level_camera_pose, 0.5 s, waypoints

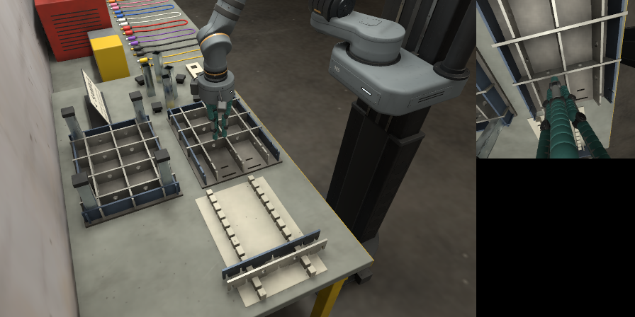R -60 697 836, 0 100 0, 58 0 82, 19. Base. Camera 783, 0 70 72, 100 0 0
R485674459500600500558500582019 B500500500

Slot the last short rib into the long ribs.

R499673413500600500558500582024
